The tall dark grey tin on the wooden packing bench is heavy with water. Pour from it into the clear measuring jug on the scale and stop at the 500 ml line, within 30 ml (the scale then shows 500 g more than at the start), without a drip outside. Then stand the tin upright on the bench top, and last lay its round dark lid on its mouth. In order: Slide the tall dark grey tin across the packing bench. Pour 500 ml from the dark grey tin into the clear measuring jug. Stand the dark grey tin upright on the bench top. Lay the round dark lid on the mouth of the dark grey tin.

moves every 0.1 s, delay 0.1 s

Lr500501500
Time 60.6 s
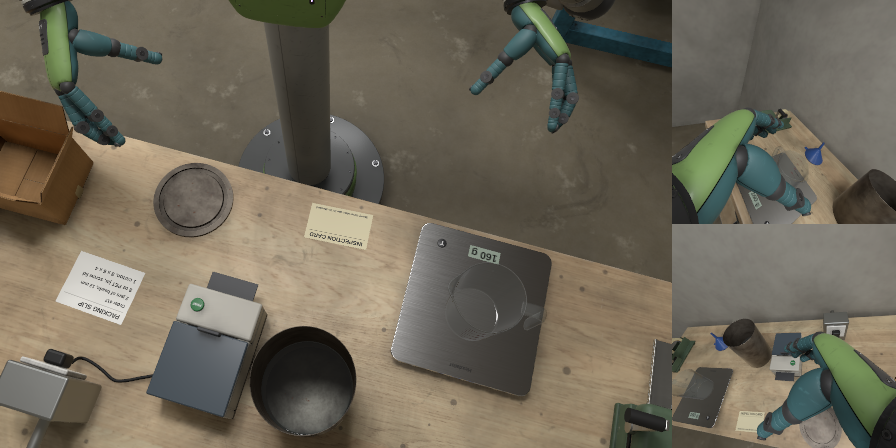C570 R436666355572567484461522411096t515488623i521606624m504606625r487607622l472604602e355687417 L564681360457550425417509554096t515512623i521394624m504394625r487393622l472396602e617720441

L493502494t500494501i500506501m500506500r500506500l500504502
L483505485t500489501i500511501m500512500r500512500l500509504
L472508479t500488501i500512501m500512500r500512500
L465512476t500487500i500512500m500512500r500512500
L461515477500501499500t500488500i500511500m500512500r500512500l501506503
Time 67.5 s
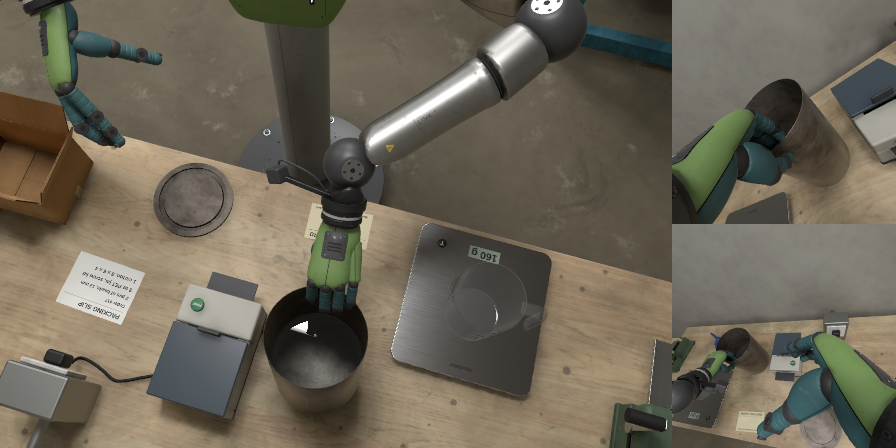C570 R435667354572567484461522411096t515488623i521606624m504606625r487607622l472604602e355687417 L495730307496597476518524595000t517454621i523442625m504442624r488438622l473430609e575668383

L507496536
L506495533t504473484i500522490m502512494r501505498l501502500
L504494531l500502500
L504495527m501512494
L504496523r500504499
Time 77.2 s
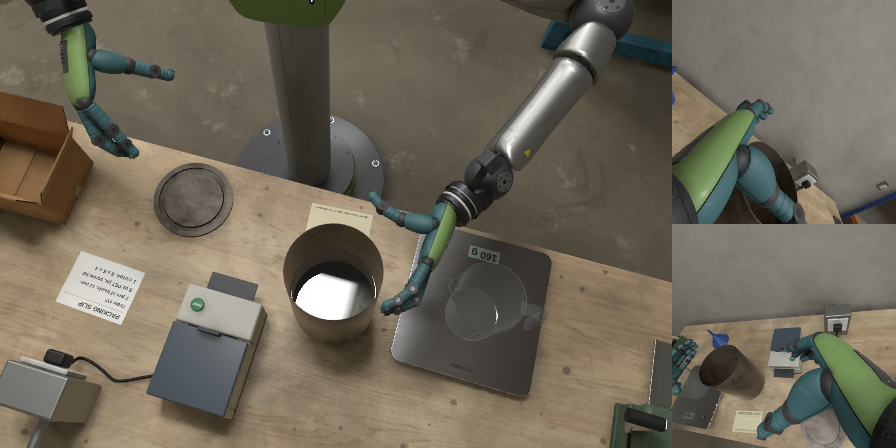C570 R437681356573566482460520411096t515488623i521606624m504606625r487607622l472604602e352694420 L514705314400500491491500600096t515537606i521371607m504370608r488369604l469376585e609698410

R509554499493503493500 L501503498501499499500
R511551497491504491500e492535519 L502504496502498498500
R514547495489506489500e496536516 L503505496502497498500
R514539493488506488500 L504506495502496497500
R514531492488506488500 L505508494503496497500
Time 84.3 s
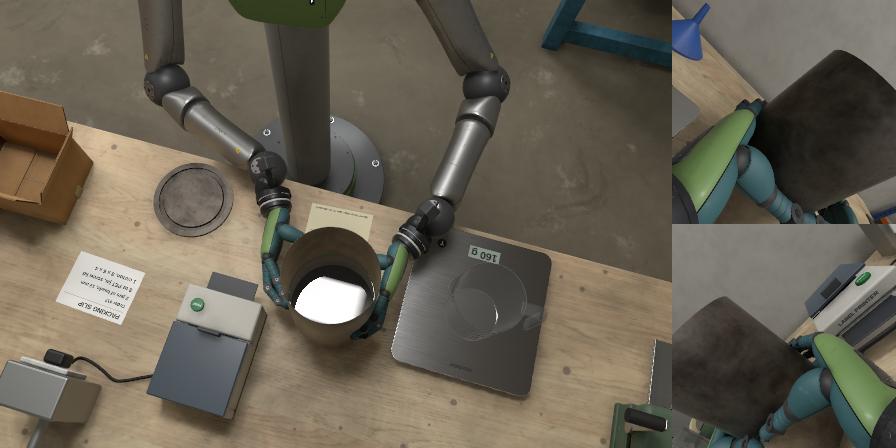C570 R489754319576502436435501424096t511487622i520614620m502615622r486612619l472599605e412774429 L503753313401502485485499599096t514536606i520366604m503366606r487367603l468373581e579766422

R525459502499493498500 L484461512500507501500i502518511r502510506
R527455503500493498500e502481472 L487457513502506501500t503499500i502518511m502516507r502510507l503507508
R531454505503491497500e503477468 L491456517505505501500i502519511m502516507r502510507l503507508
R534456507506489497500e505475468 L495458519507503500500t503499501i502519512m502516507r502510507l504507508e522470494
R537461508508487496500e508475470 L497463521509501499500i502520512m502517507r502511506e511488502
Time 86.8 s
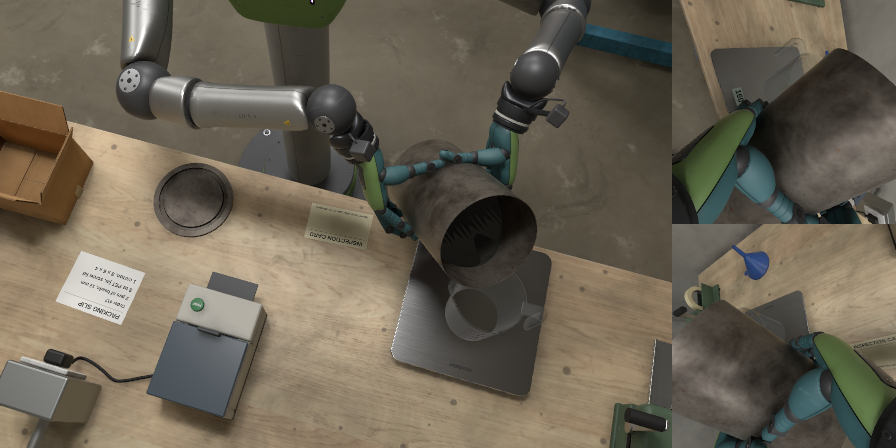C570 R538724342593536497471569434096t509487622i520615620m503616621r486614618l472601604e423713386 L552727345417528452449427546096t516537606i522369606m505368607r488369604l469375583e612735448

R522498513
Li500528513m499523507
L482492500
Li500528514m499523508r499511506l502502502
R520497512502496494500 L483492500499504505500
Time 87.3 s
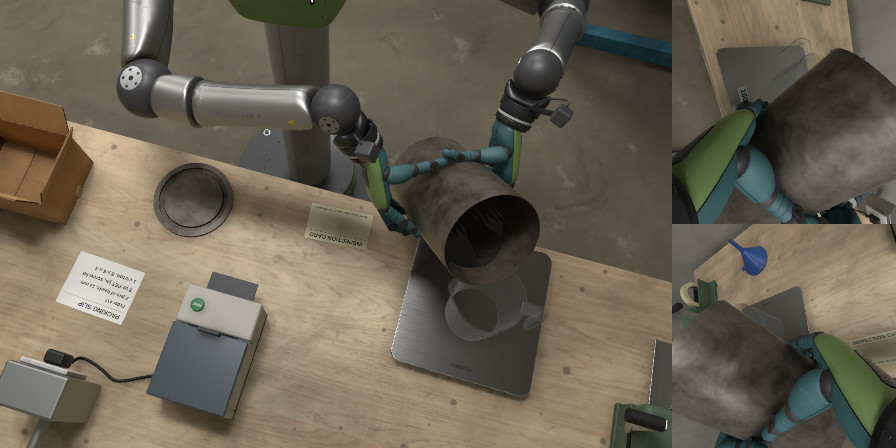C570 R539724343593537498471570435096t508487622i520615620m503616621r486614618l472601604e424711386 L553728345417528452449426545096t515537606i521369606m504368607r488369604l469375583e612736449

R519496512504496495500e510497500 L483491501501504505500i500529514m499524508l502502501
R520496511505496495500e510492499 L483491501502503505500l502501501
R519495511506496495500e511493500 L483490501503503506500l502501500
R519495512507497495500e512494500 L483491501504504506500t498496503l502501500
R520495512507497496500e513493500 L484490502504504506500l502500499
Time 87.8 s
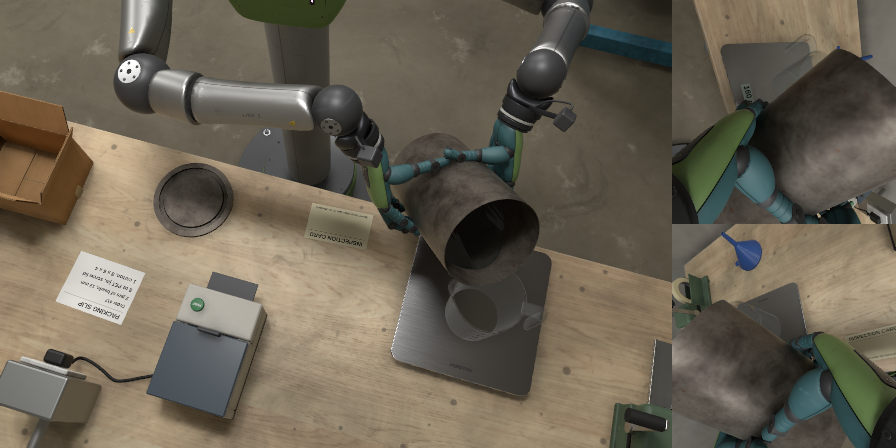C570 R539724343592539501470573439096t509487622i520615620m503617621r486614618l472601604e424707386 L553727346416529454451422540096t515537606i521369606m504368607r487369604l469375583e613734448

R520495511507496496500e513494500 L484490501504503506500m500525508
R520495510507496495500e512495500 L484490500504503506500l501500499
R519495510506497495500e512495500 L484490500503503506500l501500499
R519495511505497495500e511496501 L484490500502503506500l501499498
R519495511504497494500e510496501 L484490500501503505500r500511506
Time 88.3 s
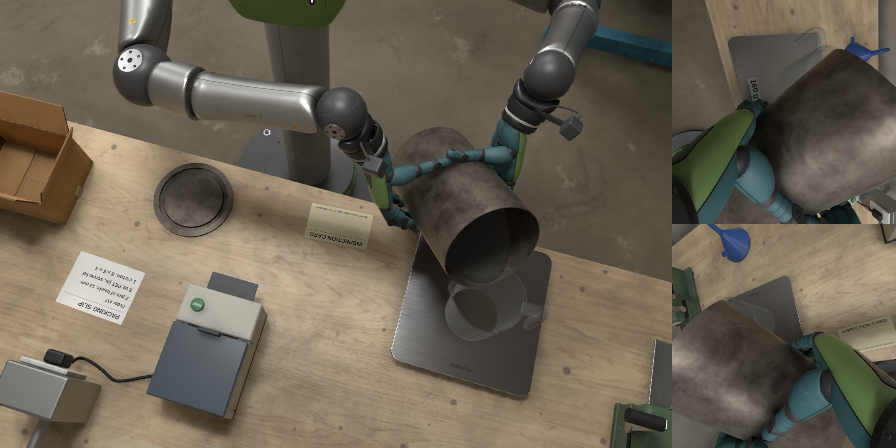C570 R540723344591541504467578447096t509487622i520615620m503617621r486614618l472601604e426701385 L553726346415531458454417532096t515537606i521369606m504368607r487369604l469374582e614729445

R519496510e509497501 Lm499526508l501499498
R519496510502497494500e509498501 L484491500499502505500t499496503l501499498
R519496510502497494500e509498501 Li500530514
R519496510503497494500e509498501 L484491500499503505500l501499497
Re508498501 Lm500527508
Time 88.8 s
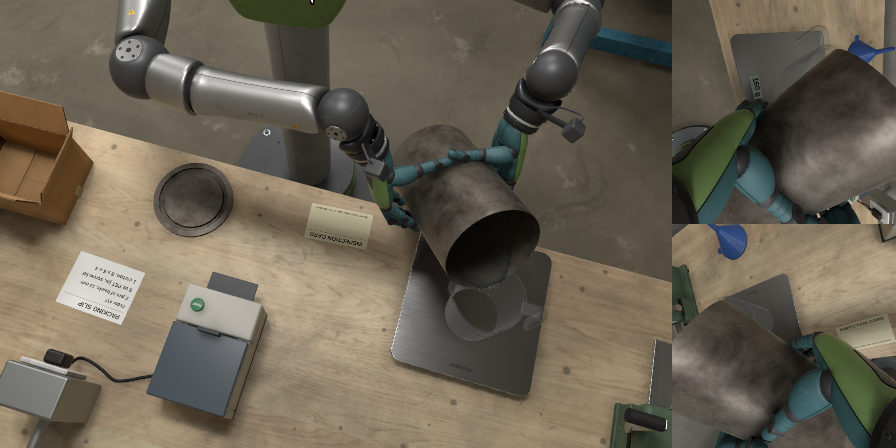C570 R540722343591542506467579449096t509487622i520615620m503617621r486614618l472601604e426696385 L553726346415531458455416530096t515537606i521369606m504368607r487369604l469374582e615727444

L484491500499503504500r501511507
R519496510502497493500e508498501 Ll501499497
R519496510503498494500e508496501 L484491500499502505500
R519496510e509497501 L484491500500502505500l501498497
R519496510502497494500e508498501
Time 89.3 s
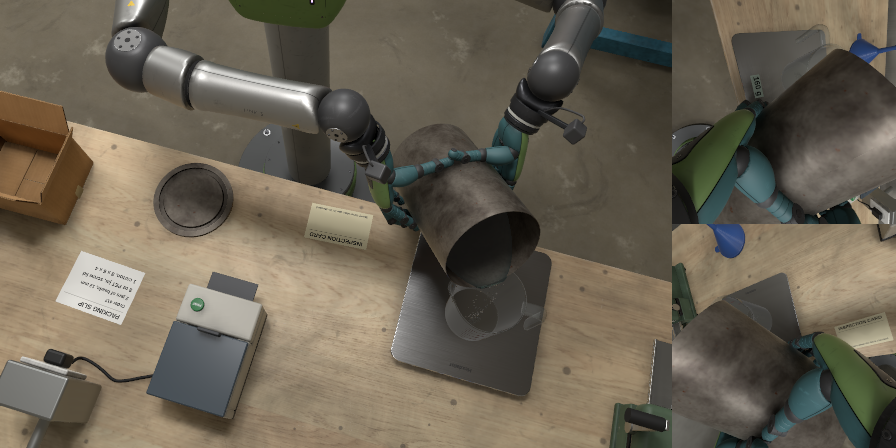C570 R540721343590542506466580451096t509487622i520615620m503617621r486614618l472601604e427691386 L553725346415532459455415528096t515537606i521369606m504368607r487369605l469374581e615726443

R519497510502497494500e508498501 L484491499l501499497
R519497510503498494500e508499501 L484491500499503505500m500528508r500512506l501501501
R519496510e508499501 L484491500l501501502
Re508501500 L484491500499502504500
R519496510502497493500 L484491500499502504500l500500501
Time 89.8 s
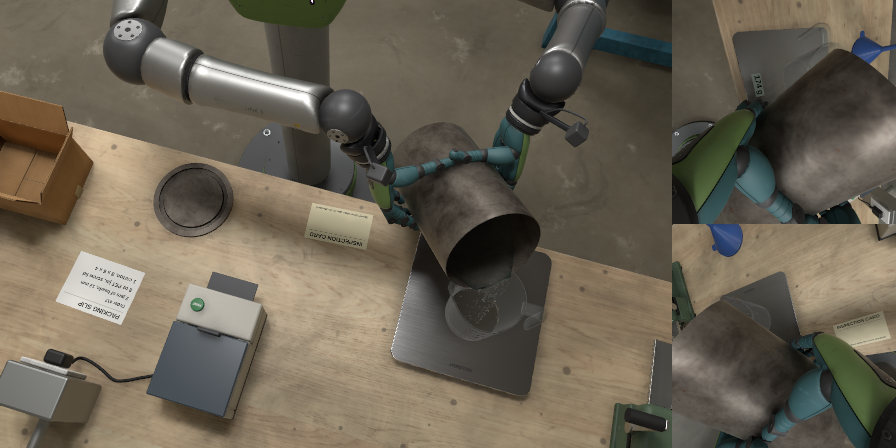C570 R540721343590543507466581452096t509487622i520615620m503617621r486614618l472601604e427687386 L553725346414532460456414526096t515537606i521369606m504369607r487369604l469374582e616725442

R519496510503497494500 L484491500499503505500r501512506
L484491499499503505500t499496502l501501502
R519496510 L485491499499502505500i501531513
R519496510502498493500 Li501531514
R519497510503498493500 L484491500499502504500t499495503m500529508
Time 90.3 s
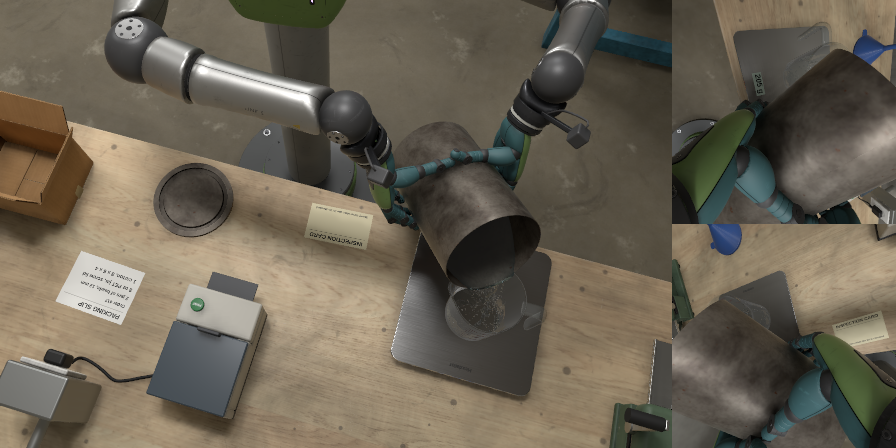C570 R540720343590543508465582454096t509487622i520615620m503617621r486614618l472601604e428686386 L553724346414532460456414525096t515537605i521369606m504369607r487369604l469375583e616723442

R519497510503498494500 L484491500500502504500t499495504
R519496510
R519496511502498494500 L485492500499503505500
R519497511 L485492500m500529509
hold
